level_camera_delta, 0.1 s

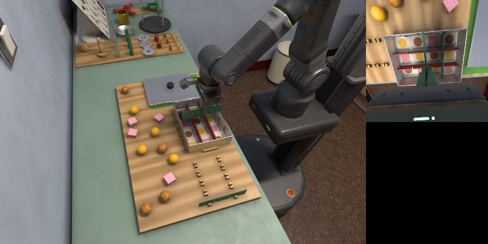R 103 638 586, 0 100 0, -29 0 96, 2. Base. Camera 749, 2 77 64, 100 -3 0

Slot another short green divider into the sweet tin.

R500505500500501503501 B500500500
